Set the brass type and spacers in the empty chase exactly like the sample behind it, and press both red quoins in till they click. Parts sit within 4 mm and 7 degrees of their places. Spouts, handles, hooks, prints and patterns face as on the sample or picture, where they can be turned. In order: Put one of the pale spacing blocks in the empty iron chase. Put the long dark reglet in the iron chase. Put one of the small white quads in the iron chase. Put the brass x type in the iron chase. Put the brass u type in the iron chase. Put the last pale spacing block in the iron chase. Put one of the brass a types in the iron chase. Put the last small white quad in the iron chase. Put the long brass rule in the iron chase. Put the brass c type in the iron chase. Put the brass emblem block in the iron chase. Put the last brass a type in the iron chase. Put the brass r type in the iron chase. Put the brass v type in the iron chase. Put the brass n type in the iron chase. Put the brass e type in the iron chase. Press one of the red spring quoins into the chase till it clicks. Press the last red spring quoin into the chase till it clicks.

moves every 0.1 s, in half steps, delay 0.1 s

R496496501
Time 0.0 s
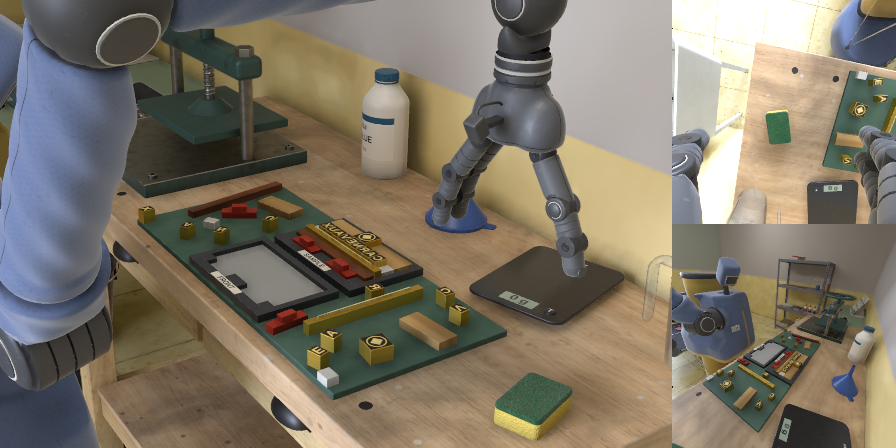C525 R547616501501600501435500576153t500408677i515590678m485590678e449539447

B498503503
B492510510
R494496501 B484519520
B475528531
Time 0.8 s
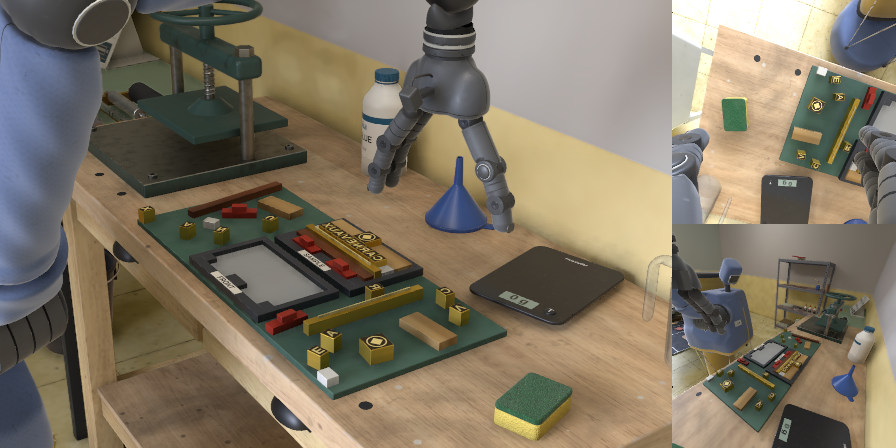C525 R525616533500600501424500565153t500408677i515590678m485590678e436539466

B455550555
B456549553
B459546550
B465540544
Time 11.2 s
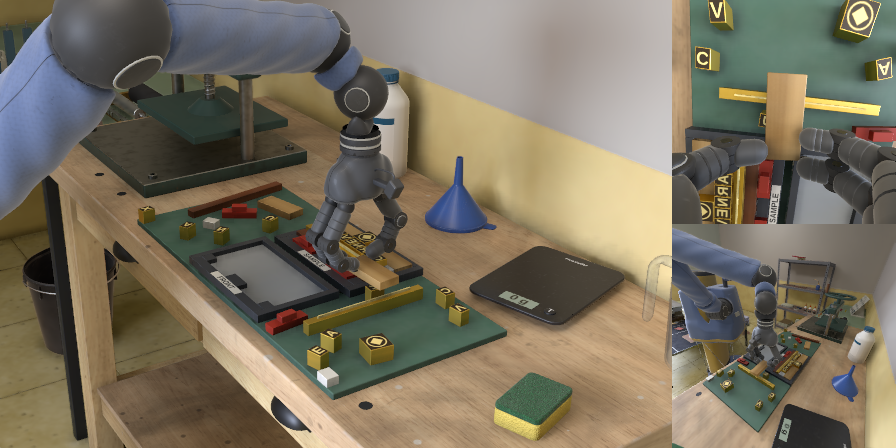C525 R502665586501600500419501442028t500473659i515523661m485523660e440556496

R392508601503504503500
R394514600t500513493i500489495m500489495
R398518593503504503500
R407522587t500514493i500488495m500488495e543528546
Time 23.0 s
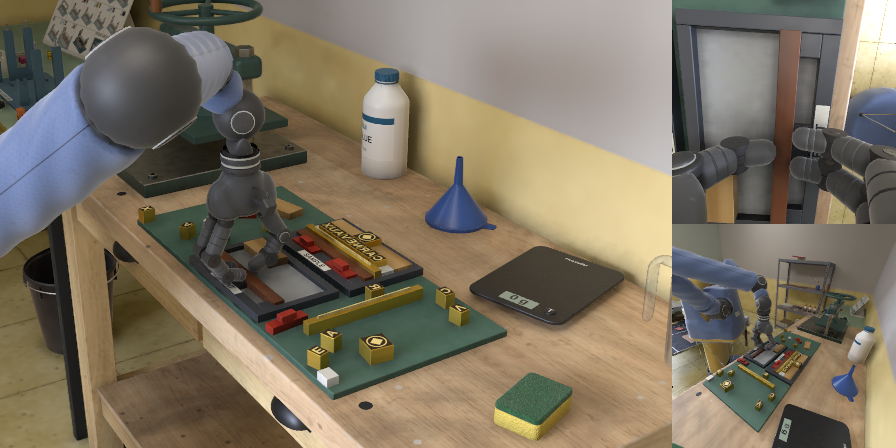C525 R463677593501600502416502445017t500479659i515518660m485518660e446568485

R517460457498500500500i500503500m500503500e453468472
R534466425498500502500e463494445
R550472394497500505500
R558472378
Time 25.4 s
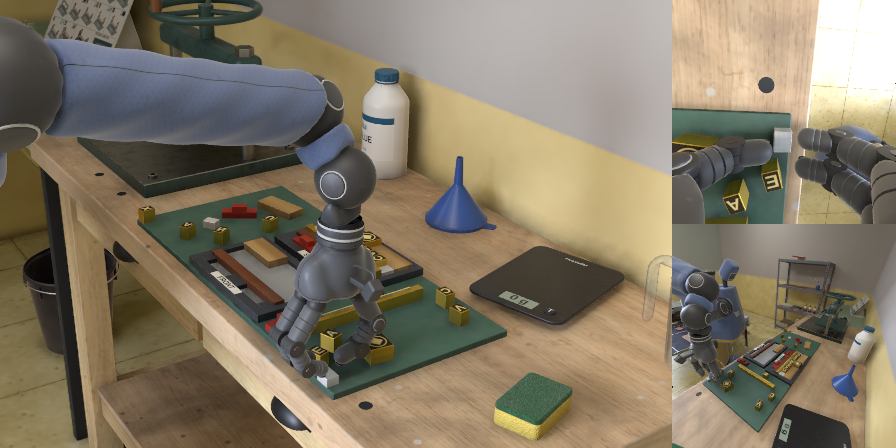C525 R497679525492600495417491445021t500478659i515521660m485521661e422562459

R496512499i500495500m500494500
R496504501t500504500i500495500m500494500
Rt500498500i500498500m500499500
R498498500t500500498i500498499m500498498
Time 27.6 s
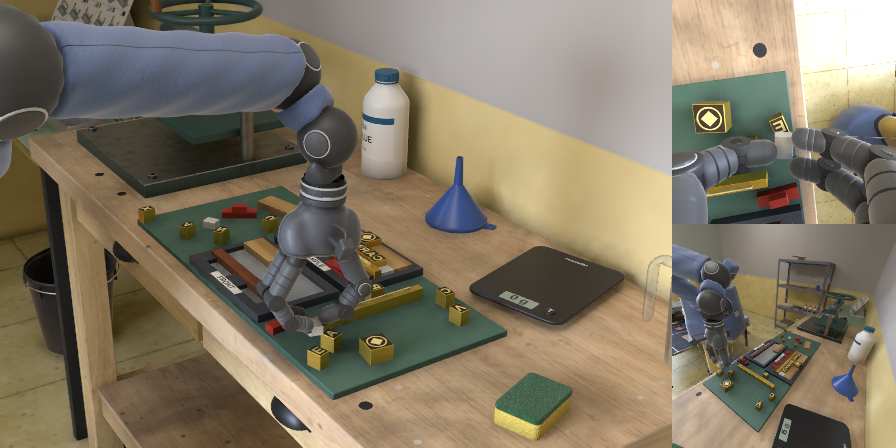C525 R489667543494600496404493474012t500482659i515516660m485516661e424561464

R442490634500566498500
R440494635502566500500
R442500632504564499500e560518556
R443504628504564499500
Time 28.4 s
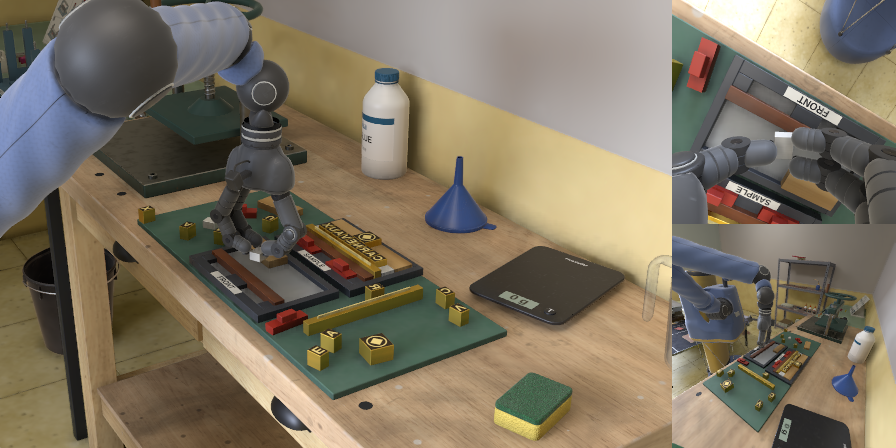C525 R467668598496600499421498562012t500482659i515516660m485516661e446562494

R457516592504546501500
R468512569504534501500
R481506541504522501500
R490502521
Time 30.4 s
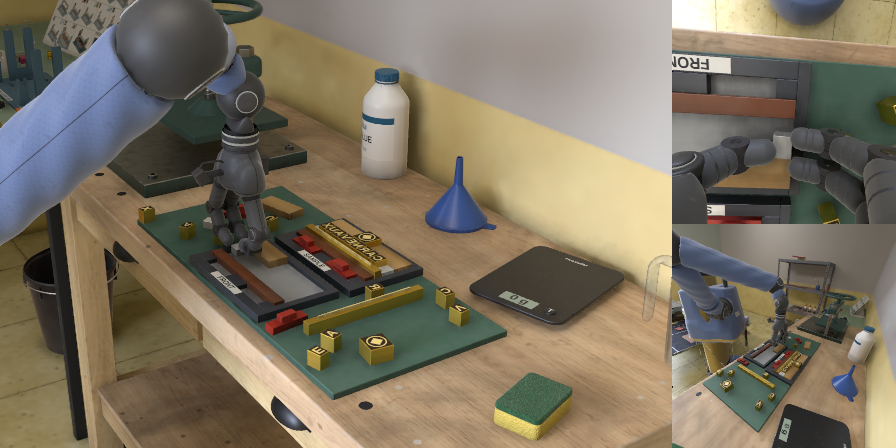C525 R459678618497600503445496584012t500481659i515515660m485515659e453565509

hold
Rt500505497i500497498m500497499
R498500498t500502499i500499499m500499500
Rt500499500i500501500m500501500
Rt500498500i500502500m500502500
Rt500499500i500501500m500501500
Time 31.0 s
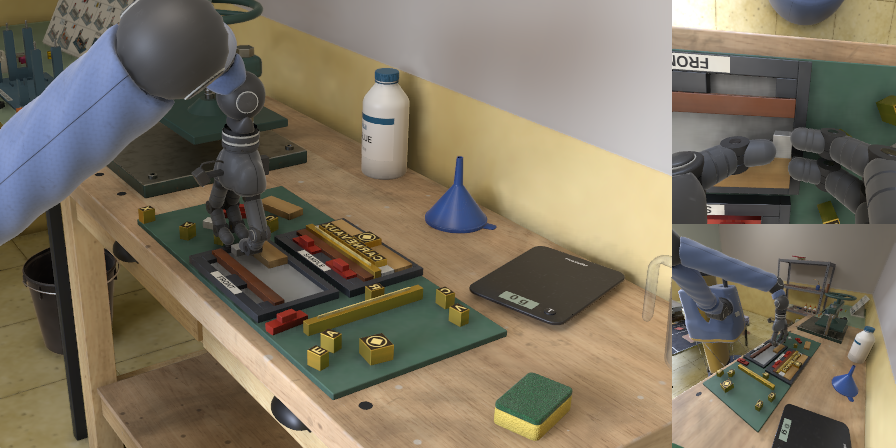C525 R459678619497600503445496583013t500480659i515516660m485515658e453565509

R498494498t500498500i500502500m500503501
R496484501t500496500i500504500m500506501
R495470503i500505500
R487462507t500499500i500503501m500502501
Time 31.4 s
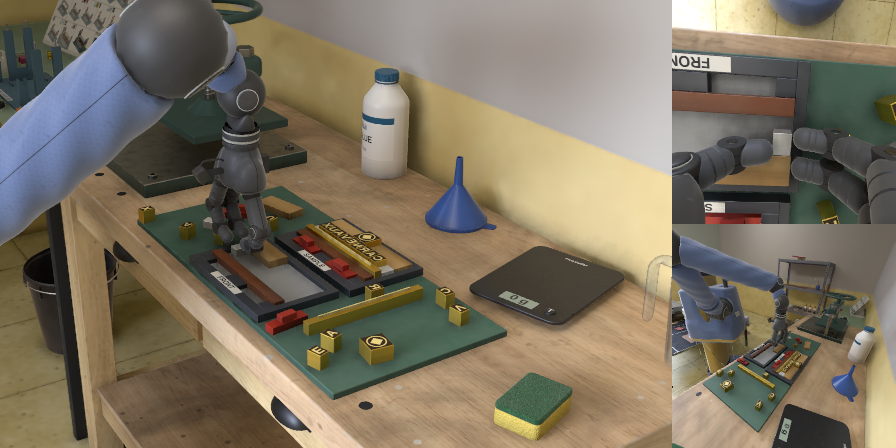C525 R459676619496600502445496583021t500476660i515519660m485520659e452564509

R463462525500498500500t500501499i500501500
R435466548500494498500m500500501
R411470568497492497500e485470569
R397476577498492498500e500488580
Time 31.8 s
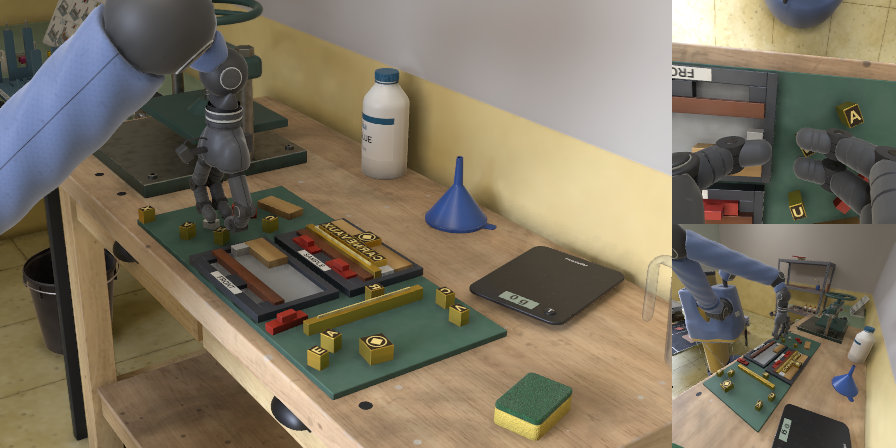C525 R448669628498600502442498582021t500477659i515520660m485520660e447557518

R391488580500494500500e499492586
R393500580500494500500e494488592
R398510575500492498500e507506595
R405516569500492500500e513516591
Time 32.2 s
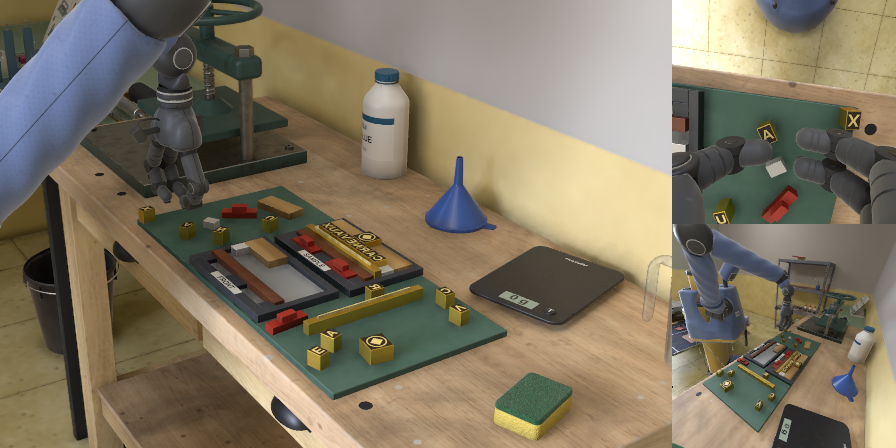C525 R426669644500600500438500579021t500477658i515520660m485520660e446554538

R426520554e519526574
R445514539502498502500e523530556
R468508522502498500500e528534535
R482502510e525530519
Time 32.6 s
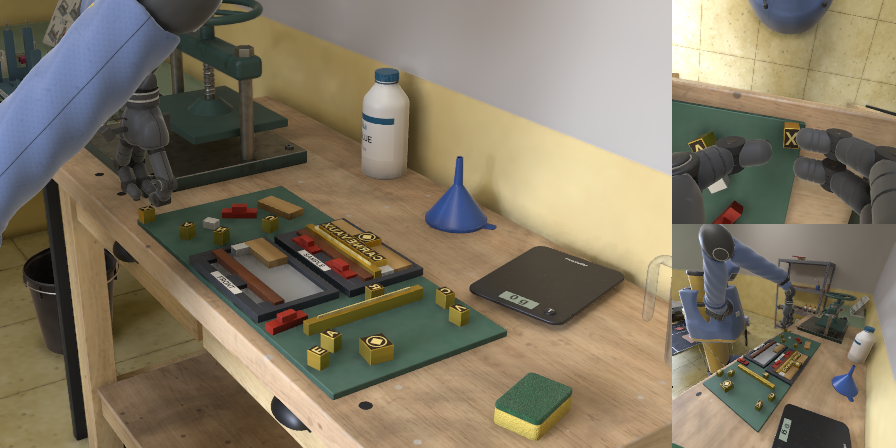C525 R414672653501600500436501577021t500477658i515520660m485520660e448559552

R493502504e525526509
R496502501e524524505
Re517518502
hold
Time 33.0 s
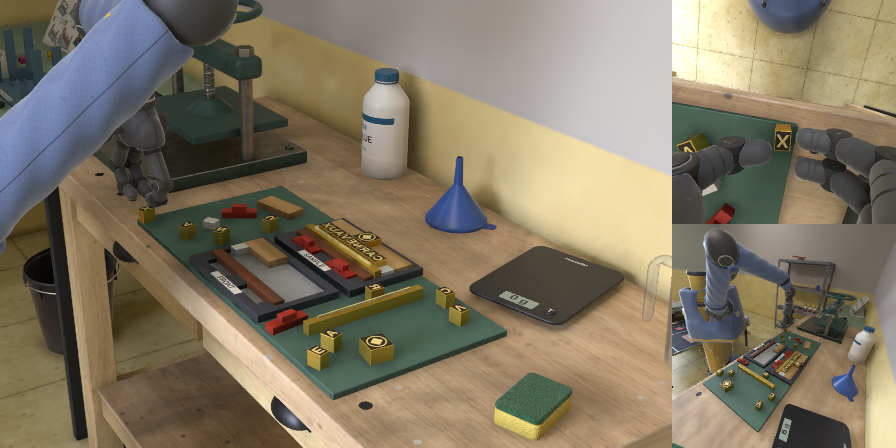C525 R414673653500600500436500577021t500477658i515520660m485520660e452562553

hold
hold
R498504498
R500512498
R500518498
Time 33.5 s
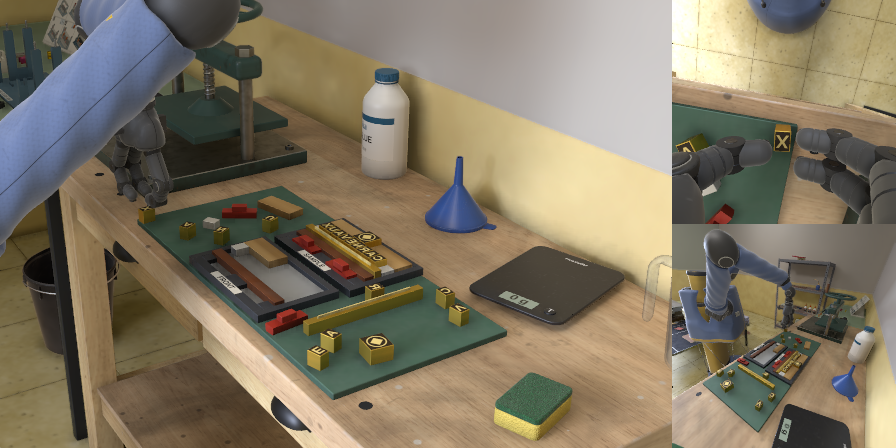C525 R414674653500600500436500577021t500477658i515520660m485520660e452563553

R498516498t500504500i500496500m500496500
R498510498t500505500i500495500m500495500
R498506500m500495500
Rt500504500i500495500m500495500
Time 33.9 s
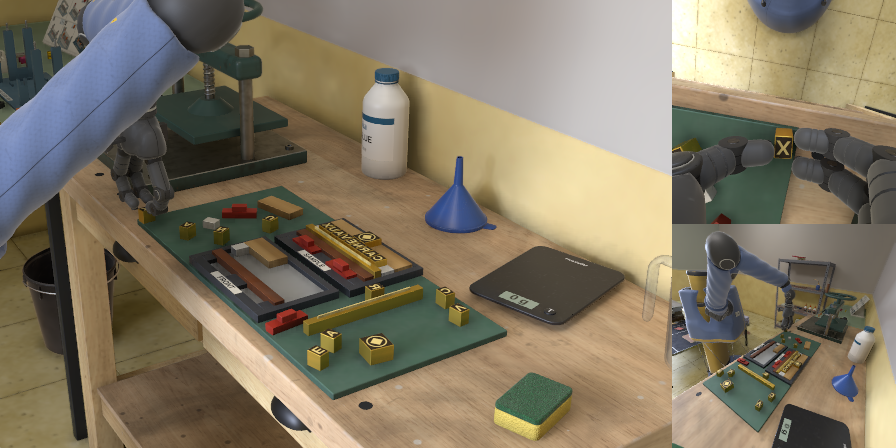C525 R414677653500600500436500577013t500481658i515517660m485517660e453564554

Rt500498500i500500501m500495500
R498498498t500500499i500499499m500499499
R498496498t500502498i500498499m500498498
R498494498t500504499i500497499
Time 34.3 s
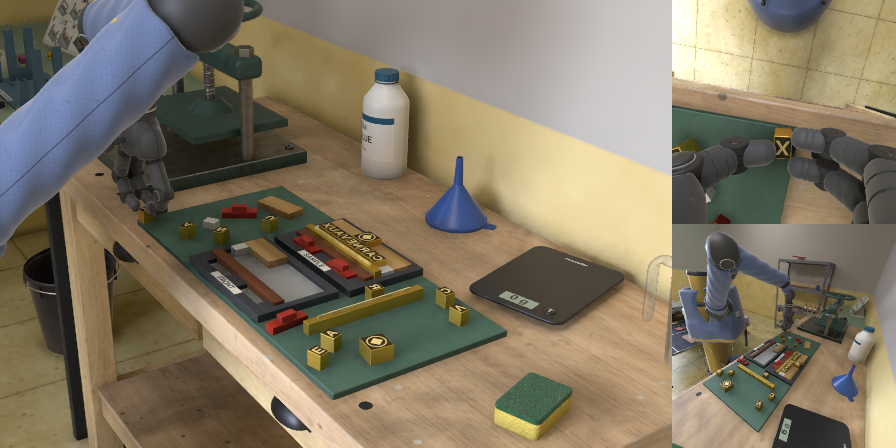C525 R414677653500600500436500577012t500481658i515515660m485515660e453564554

R498492498m500498499
R498492498t500504499m500497499
Rt500504498i500497499m500496499
Rt500505497i500496498m500495498
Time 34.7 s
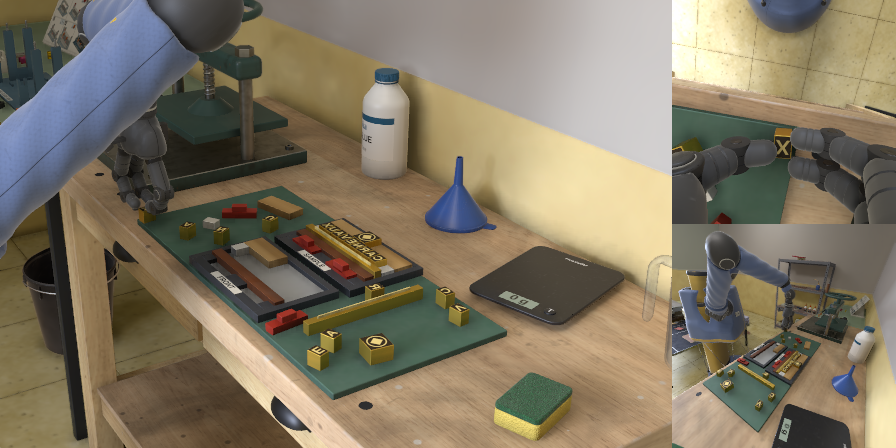C525 R414676653500600500436500577011t500482659i515515660m485515660e453564554

Rt500506497i500495498
hold
R498490498
R498482498t500507496i500494497m500493497
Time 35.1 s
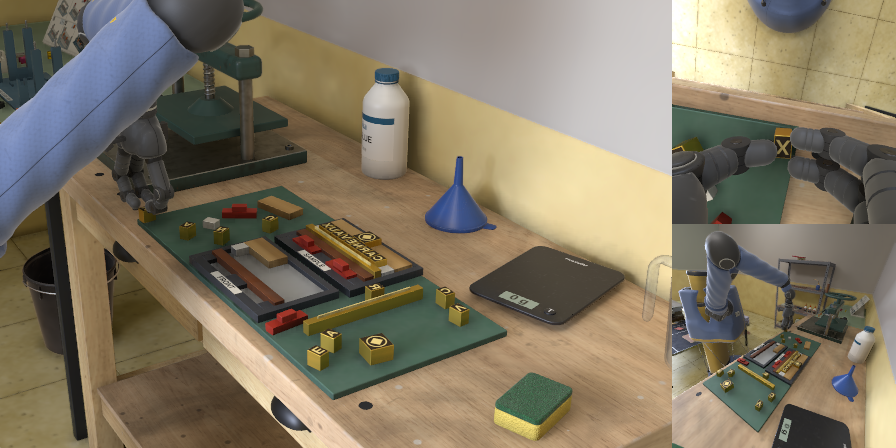C525 R414676653500600500436500577011t500482659i515515660m485515661e453564554

R496466499
R500452498
R513450487500502500500
R533458472
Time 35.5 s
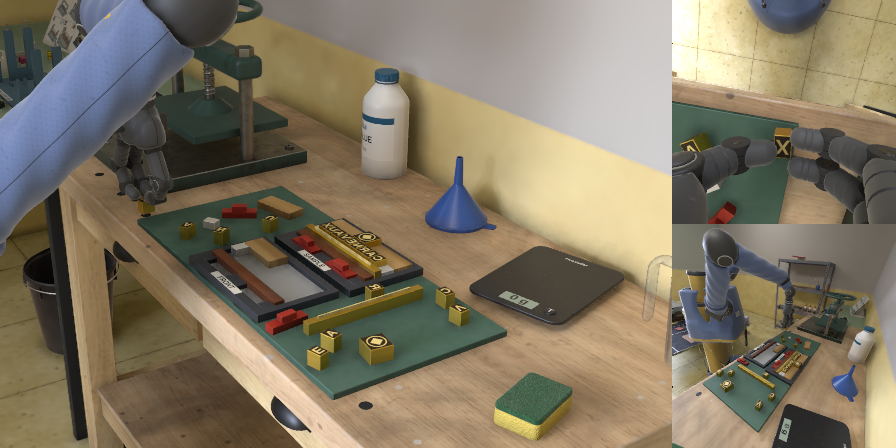C525 R414669653500600500436500577011t500482659i515515660m485515661e451561550

R558464450498504500500e520514434
R581468432498506500500e525524420
R591476422498508500500e527528412
R594482417496508499500e525530412
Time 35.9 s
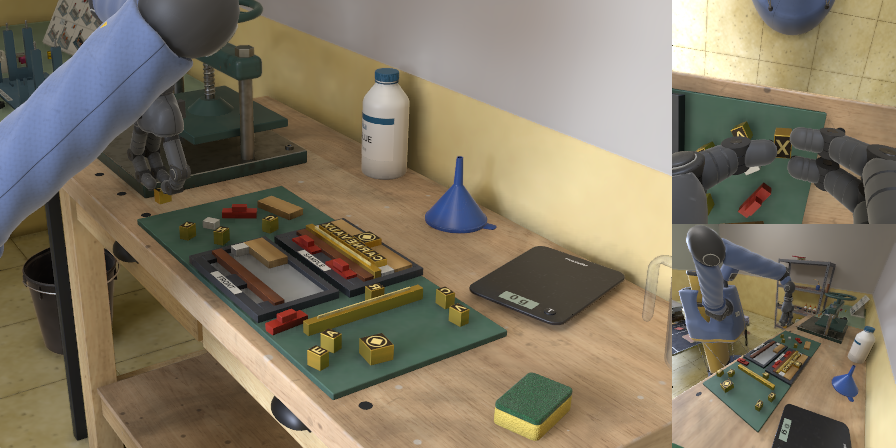C525 R428663642499600500439499579011t500482659i515515660m485515661e455564533

R594492417496506499500
R594504419496506499500
R589514424496506499500e500510428
R581518430497506497500e473480436
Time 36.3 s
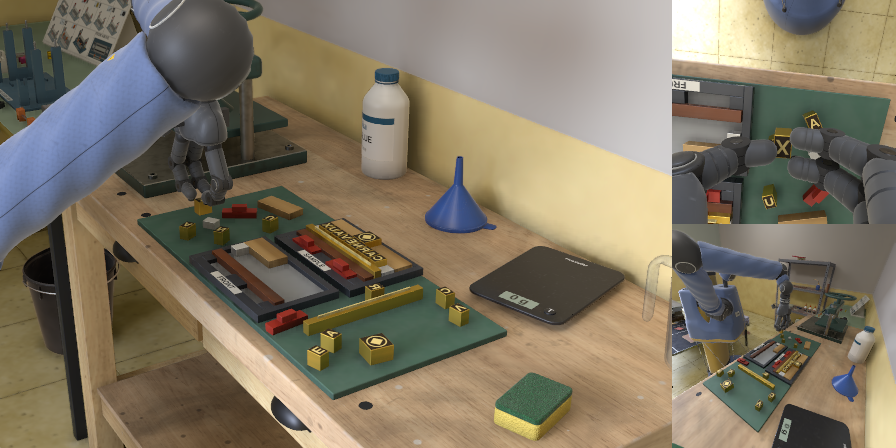C525 R448663625498600499443500582011t500482659i515515660m485515661e459571516

R563514443497506497500e464468451
R546510457e469472470
R527506475e477476487
R514502489499502496500e483480496
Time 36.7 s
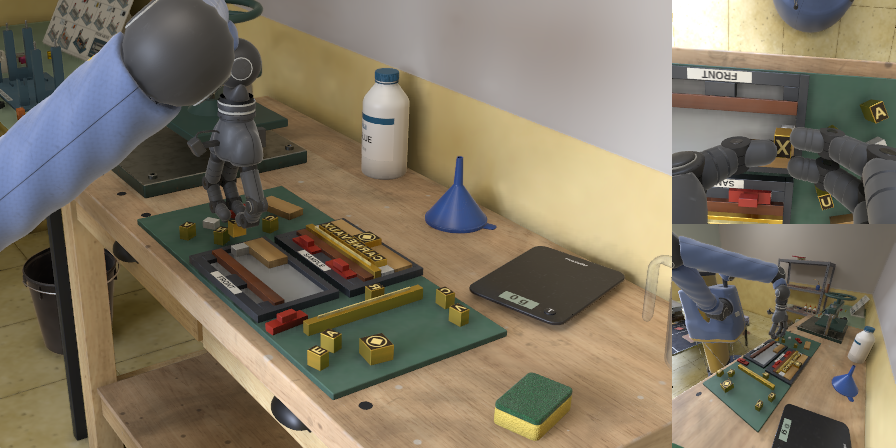C525 R460666615498600497445501584011t500482659i515515660m485515661e452565508

R503500495e486484501
Re486486503
R498500498500500500500
hold
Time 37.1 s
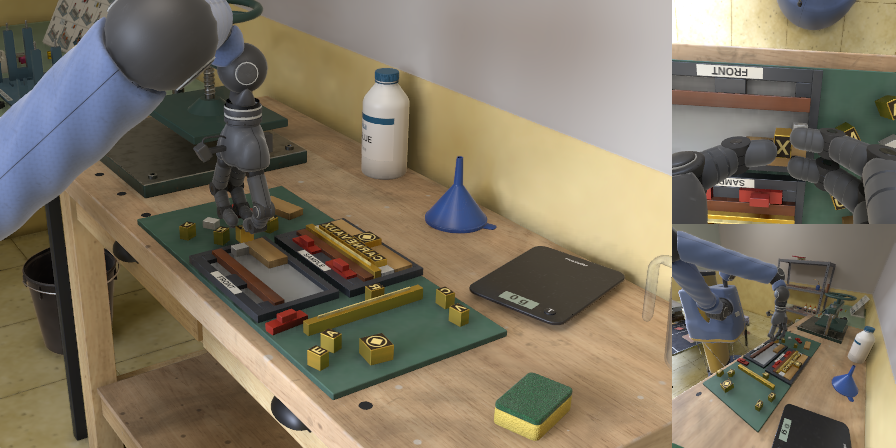C525 R462667614499600497446502584011t500482659i515515660m485515661e449562508

R498498498
hold
hold
hold
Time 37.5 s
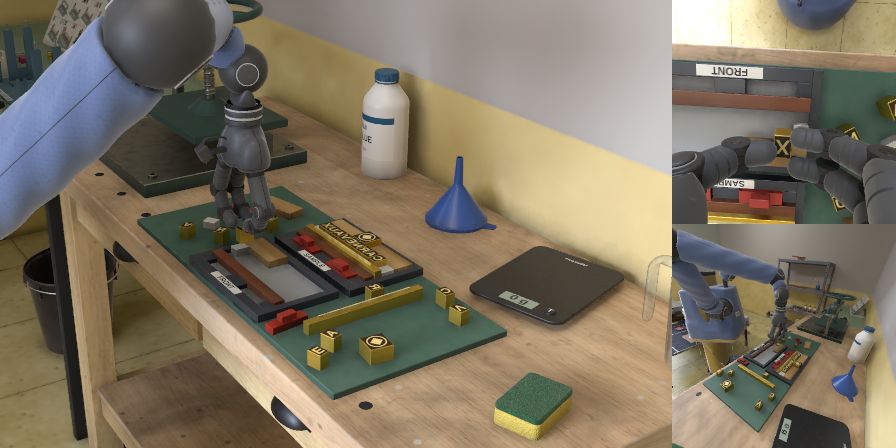C525 R462667613499600497446502584011t500482659i515515660m485515661e449562508

R498502498
R498506498
R498510498
R496510499
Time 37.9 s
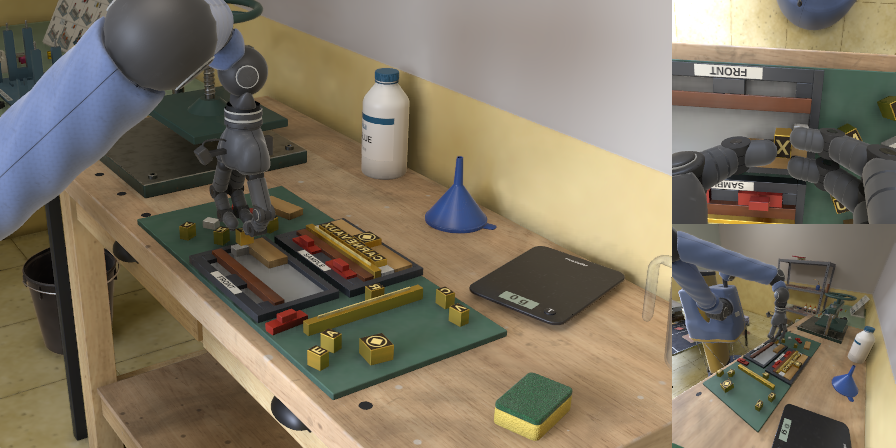C525 R462669613499600497446502584011t500482659i515515660m485515661e450562508

R496514499
R498516498
R498520500
R497520503
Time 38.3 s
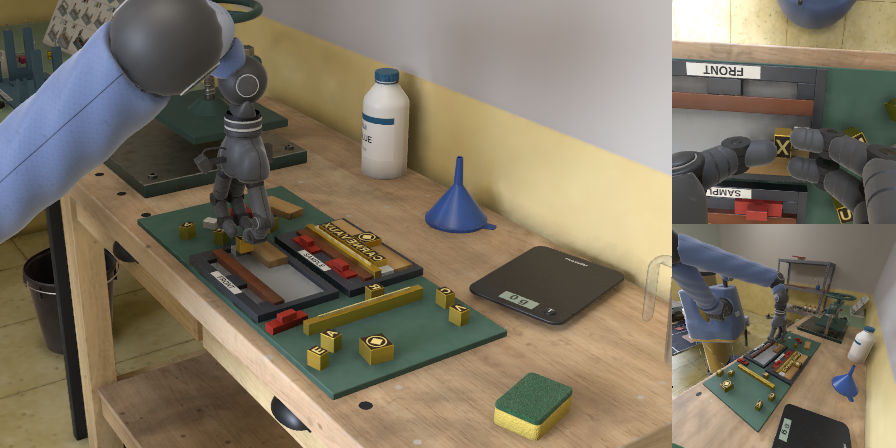C525 R462673613499600497446502584011t500482659i515515660m485515661e452564509

R497516505
R497508505
R498500502
hold
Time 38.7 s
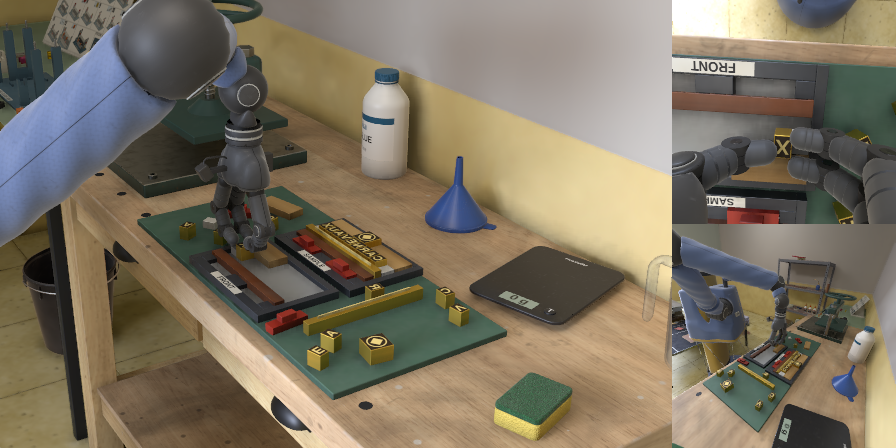C525 R462676614499600497446502584011t500482659i515515660m485515661e453565510

hold
hold
R498498498t500504498i500497499m500497499
Rt500499500i500499500m500499500
Rt500498500i500502500m500502500
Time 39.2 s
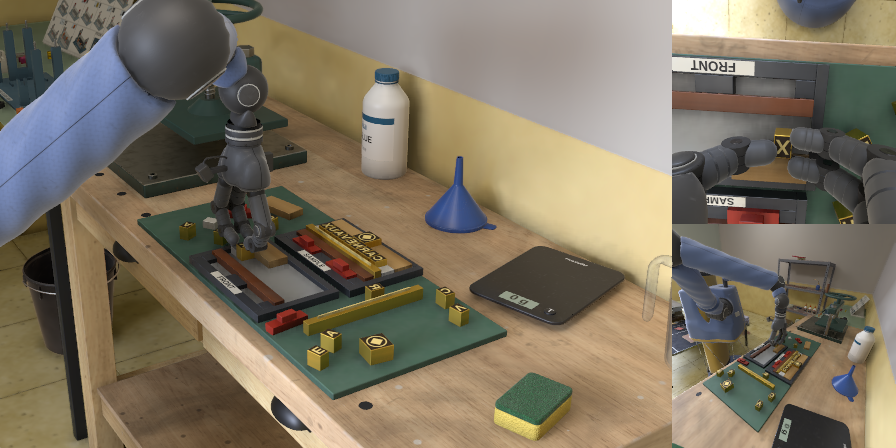C525 R462676614499600497446502584011t500481659i515515661m485515661e453565510

Rt500499500i500501500m500501500
R498494500t500498500i500502500m500502500
R497486503t500497500i500505500m500505500
R499478513500496500500
R504472526500490500500
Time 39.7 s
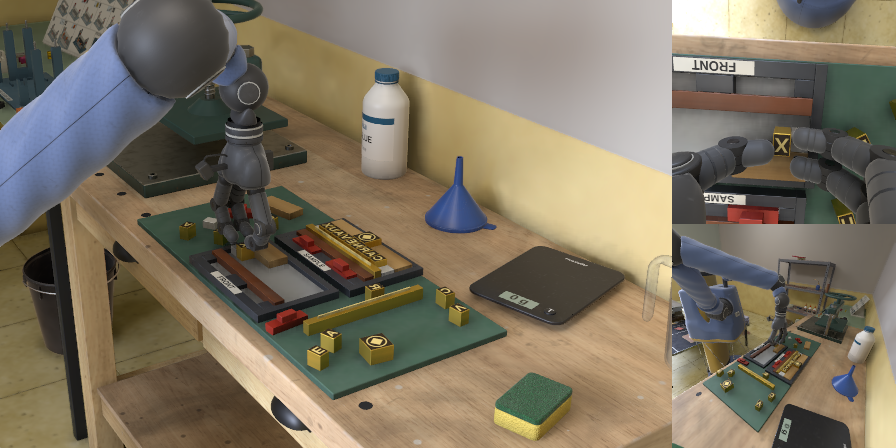C525 R462674615499600497446502584017t500478659i515518660m485518661e453565510

R515474556502478500500
R522480585504468499500m500501499
R525492599504462499500
R524502595504464499500e508500588
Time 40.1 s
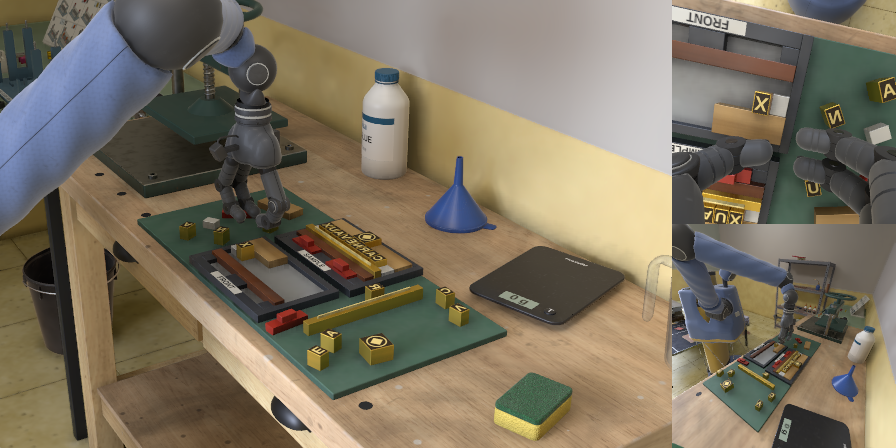C525 R466670631499600498429501571021t500477659i515521661m485521660e450559526

R520508578504470499500e526524568
R515510556504478499500e525526546
R507508531504486499500
R501500514
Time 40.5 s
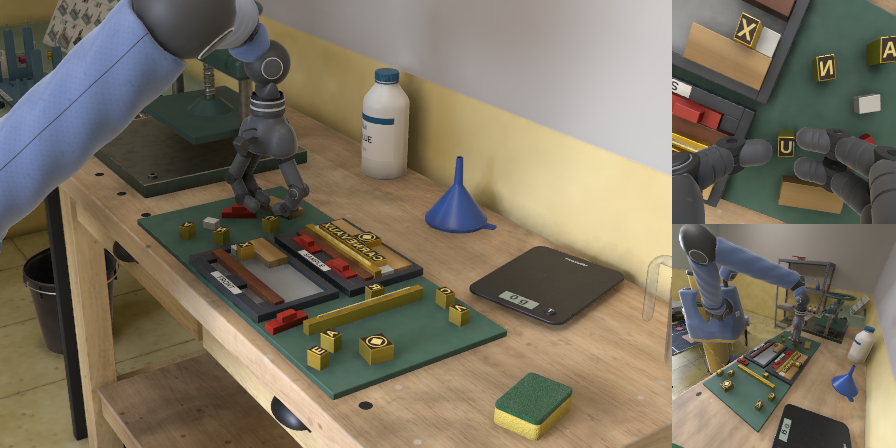C525 R470673644499600499418500558021t500477659i515521661m485521660e452561537

R497498505502498498500
R498500500
R498502498
R498500498
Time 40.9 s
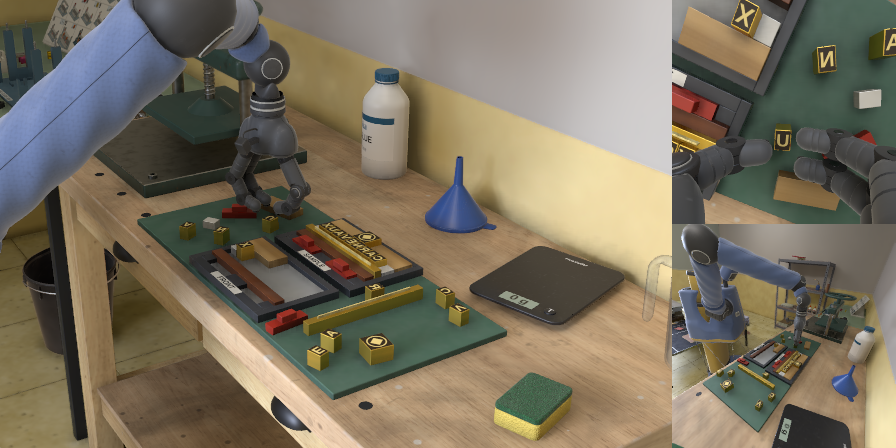C525 R470673644500600500418500557021t500477659i515521661m485521660e452561538

hold
hold
R498504498
R498512498
R498516498
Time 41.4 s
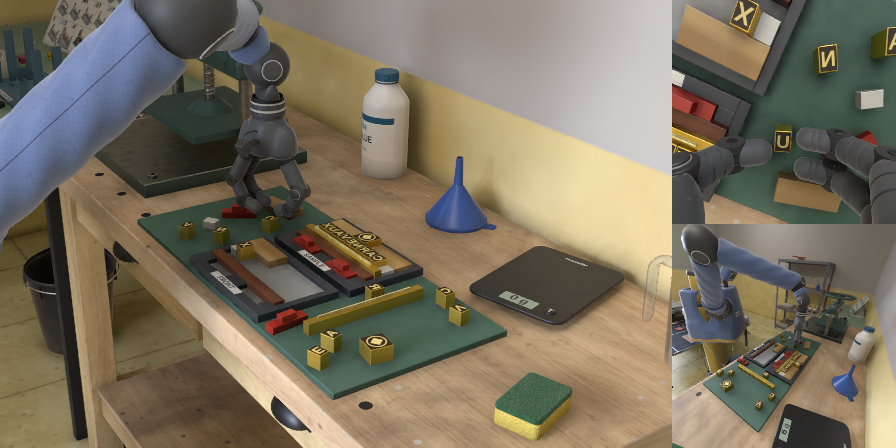C525 R470675644500600500418500557021t500477659i515521661m485521660e453562538

R498516500t500505499i500495499m500496500
R498510500t500506499m500495500
R498504498t500505500i500495500
R498500498t500499500i500495500m500495500
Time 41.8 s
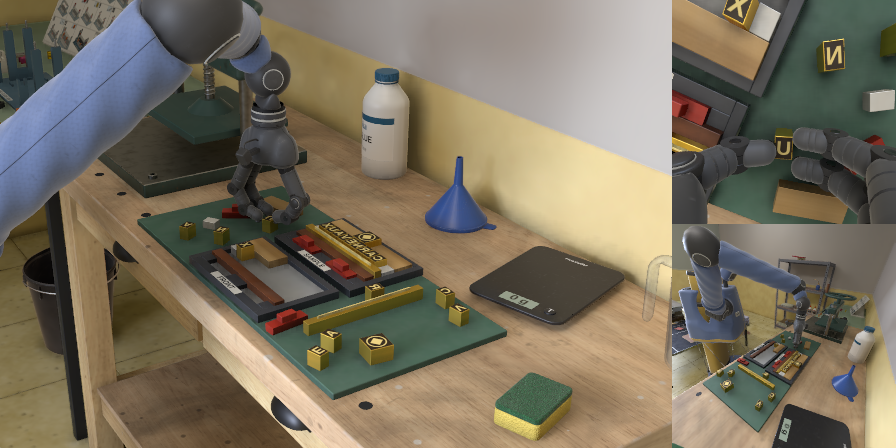C525 R470677644500600500418500557013t500482658i515517660m485517660e454563538

Ri500501500m500499500
R498498498t500501499i500499499m500499499
R498496498t500503499i500499499
R498492498i500497499m500499499
R498490498m500498499
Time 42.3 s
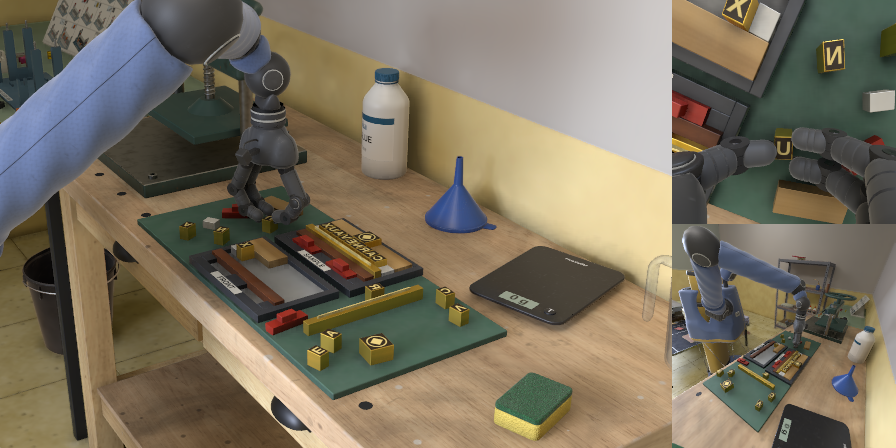C525 R470677644500600500418500557012t500482658i515516660m485516660e454563538

Rt500502499
Rt500503498i500497499m500497499
Rt500504498
Rm500497499
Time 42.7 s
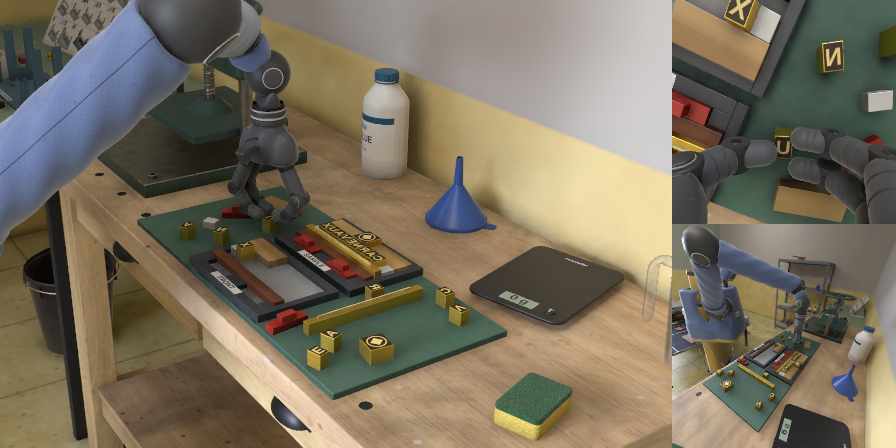C525 R470677644500600500418500557011t500482658i515515660m485516660e454563538

R498494500t500505498i500496499m500496499
R498490500i500495498
R498482498t500506497m500495498
R496464499
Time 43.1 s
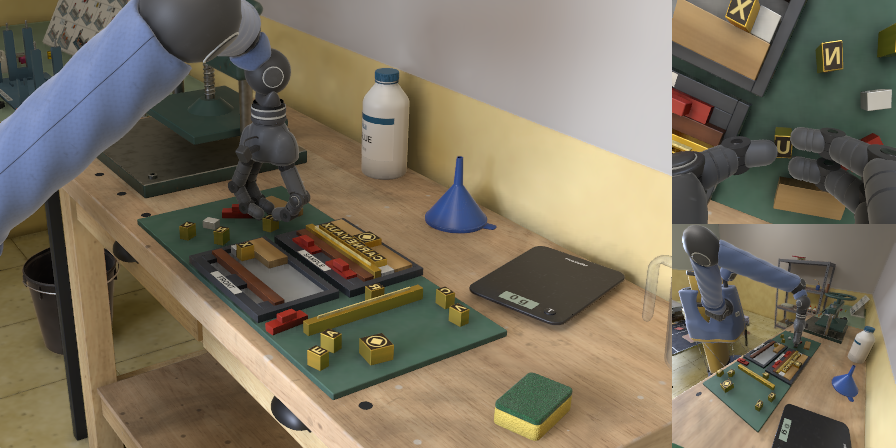C525 R470676644500600500418500557011t500482659i515515660m485515660e454563538

R496450499500498500500t500507496i500494497m500494497
R495454495500486500500
R497466486500470500500
R494478475500448502500
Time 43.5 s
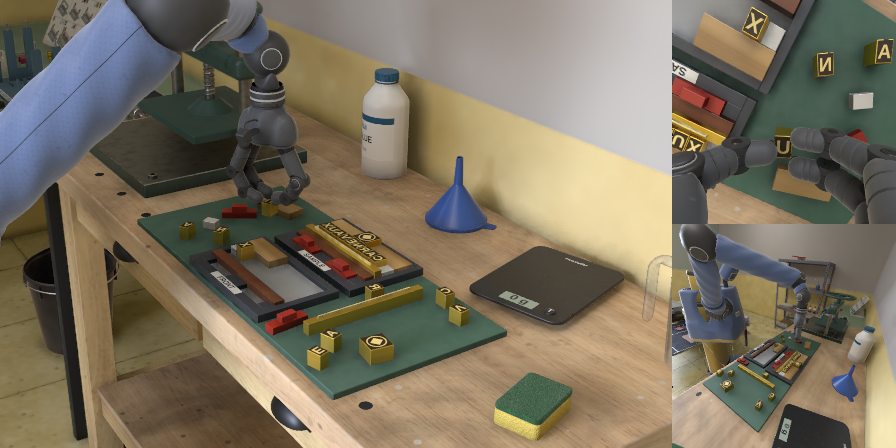C525 R470667643500600500412500548011t500482659i515515660m485515660e449558536

R492484465500428502500
R491486461500416500500e506508462
R491486461500414500500e513516460
R493490461500414500500e506508462
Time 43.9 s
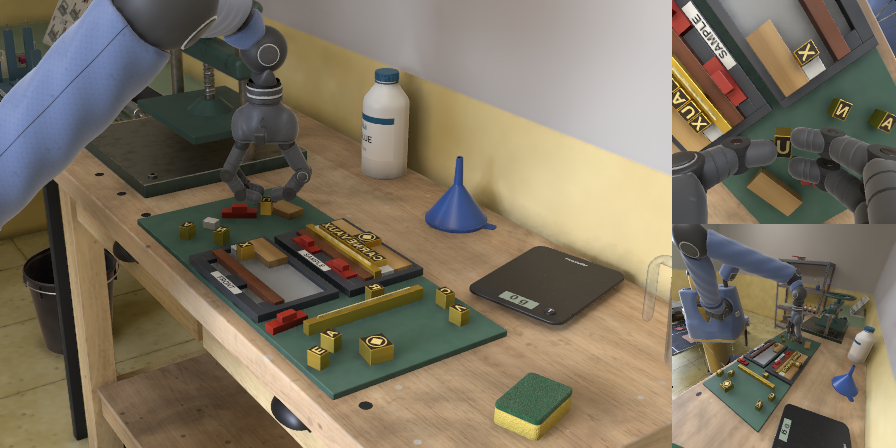C525 R469665636500600501400500494011t500482659i515515660m485515660e449558528

R491490461500412500500
R489490459500412500500
R489492459500412502500
R491494461500414502500
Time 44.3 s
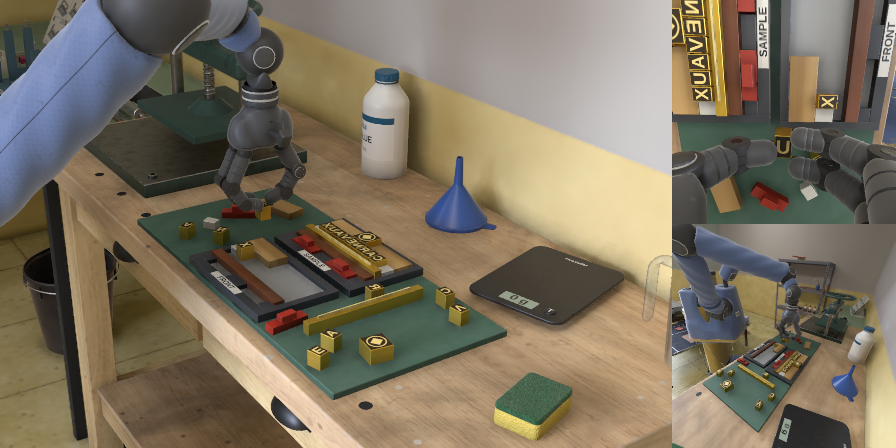C525 R467664628499600501423500436011t500482659i515515660m485515660e446555520

R493498461500414500500e504508462
R493498461502412500500e517524457
R491502459502412502500e511518459
R491502459502412500500e494502464
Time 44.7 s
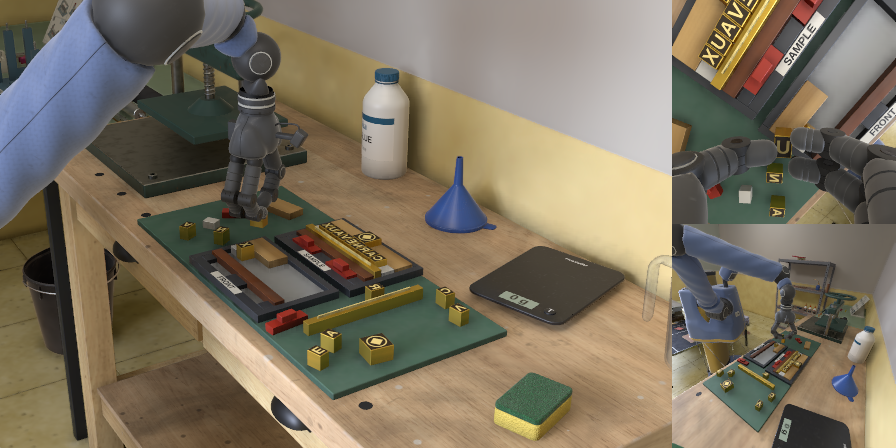C525 R466665619498600501475501403011t500482659i515515660m485515660e446557511

R489502461502414500500e487496468
R490504463500418500500e489498470
R492504467500426500500e490500474
R494502475500440500500e493500479
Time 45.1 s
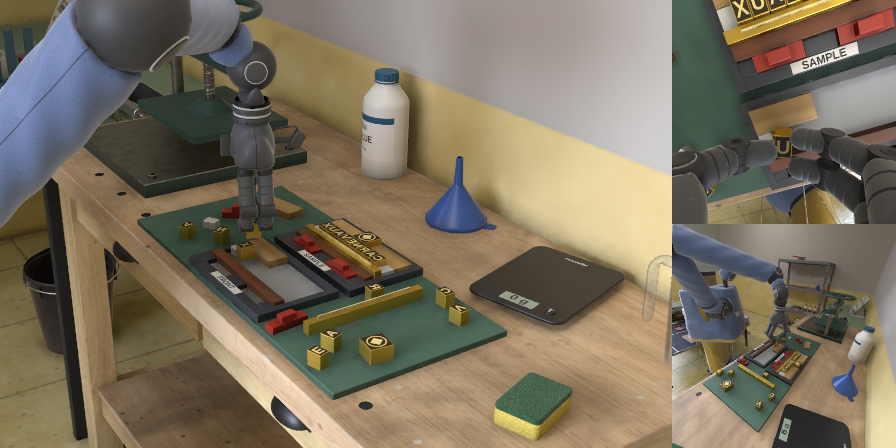C525 R465666612498600501533501406011t500482659i515515660m485515660e443556505

R496500481500456500500e496500482
R495498489500474500500e498500490
R496498493500488500500e501502494
R497500497500496500500e503504497
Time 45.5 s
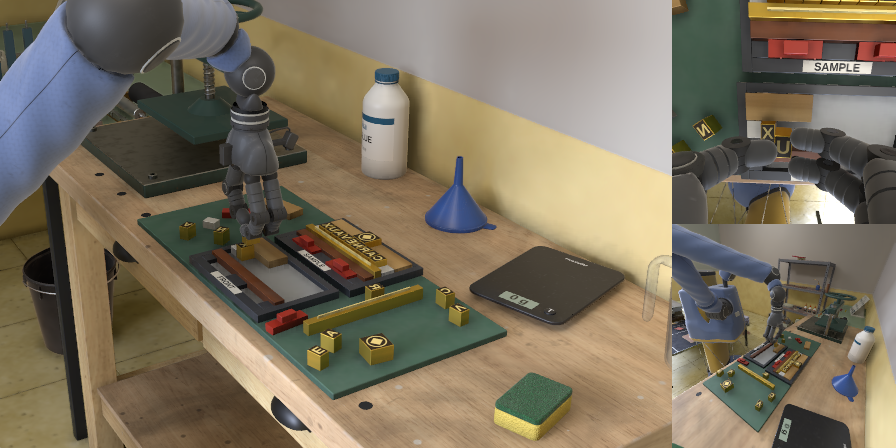C525 R464667609498600501553502415011t500482659i515515660m485515660e442556502

Re506504499
R496500499
hold
hold
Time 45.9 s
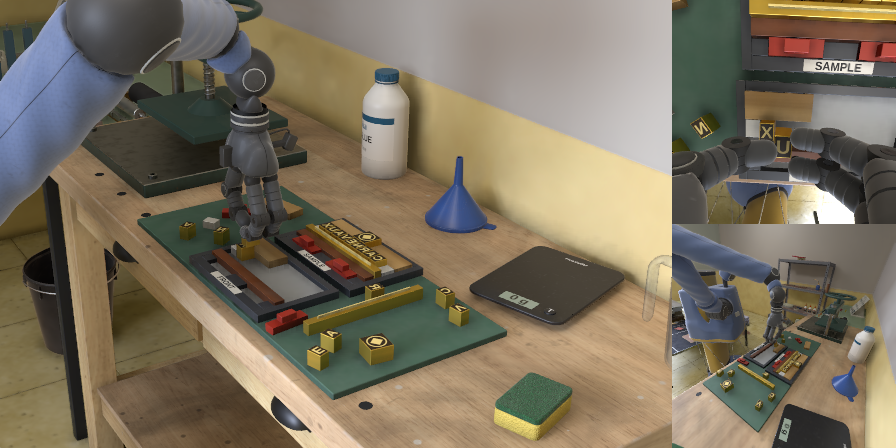C525 R464667609498600501553502415011t500482659i515515660m485515660e442556502

R498496500
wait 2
R496502499
R495508497498498498500
R495510497
R496510499
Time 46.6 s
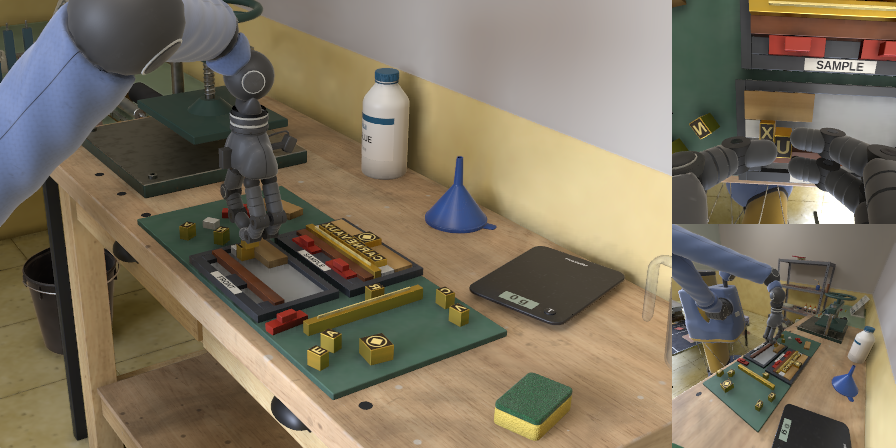C525 R464669609498600500554501416011t500482659i515515660m485515660e442556503

R498512498
R498516498
R496516501
R495514503
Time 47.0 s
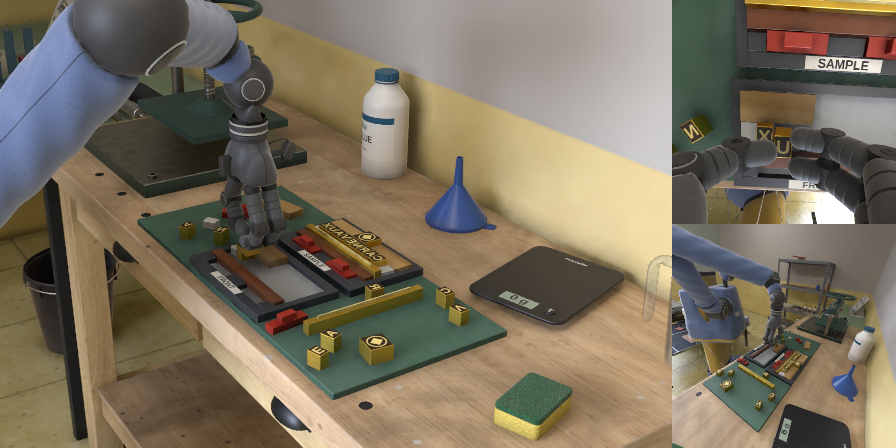C525 R464672609498600500554501416011t500482659i515515660m485515660e444558504

R497510505
R499504504
hold
hold
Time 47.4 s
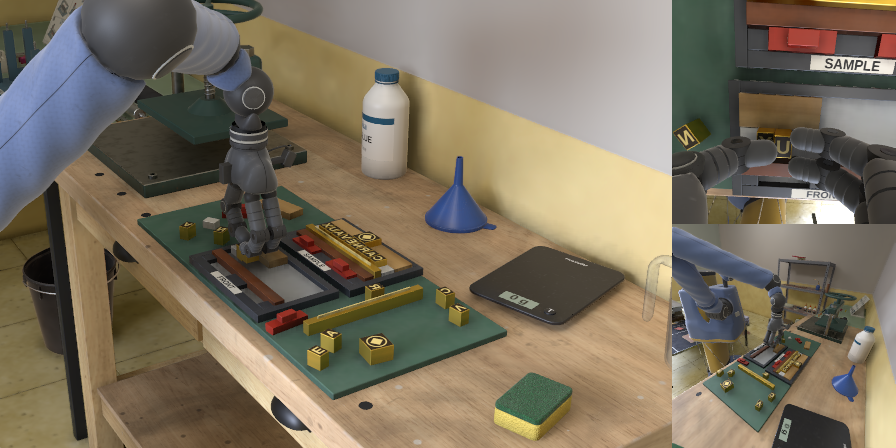C525 R464675610498600500554501416011t500482659i515515660m485515660e445558505

hold
R496498499t500504498i500497499m500497499
Rt500500501i500499500m500499500
R498498500t500498500i500502500m500502500
Rt500499500i500501500m500501500
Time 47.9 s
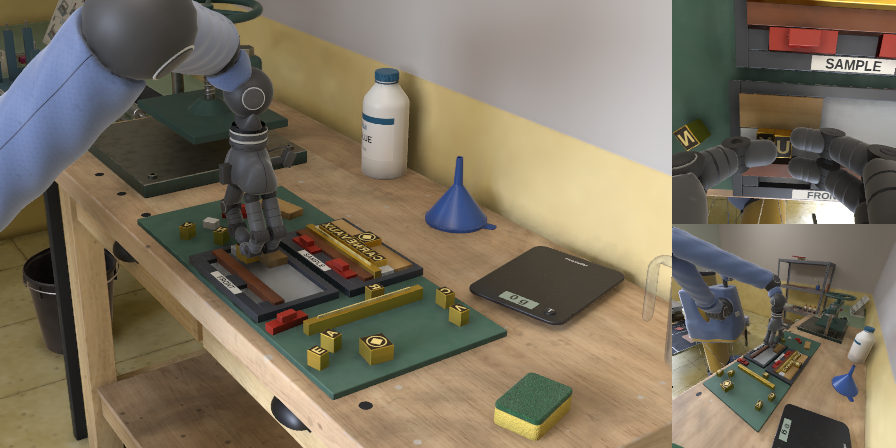C525 R464675610498600500554501416011t500482659i515515661m485515660e445558505

R498494498t500497500i500504500m500504500
R498488502500504500500t500497500i500504500m500504500
R501480520500514500500t500489501i500512500m500512500
R506474544498528498500t500489501i500511500m500511500
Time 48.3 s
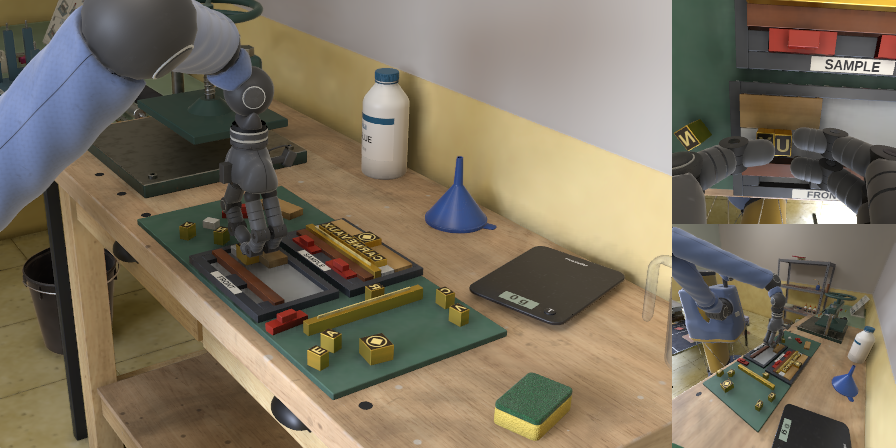C525 R464674610498600500552501415019t500478659i515519660m485519660e445557506

R515472585498554498500t500492500
R521472618500576498500
R525482636502588498500t500499499
R527492635502590498500t500500499
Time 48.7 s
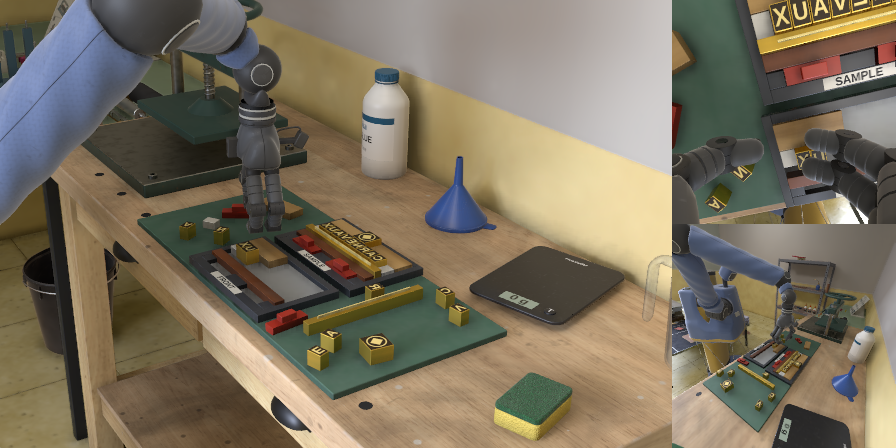C525 R468668630499600499513499401038t500469659i515529661m485529660e446555528

R526504632502588498500
R524514624501582496500e525534619
R519520600501568496500e538552594
R513518575503550497500e539554565
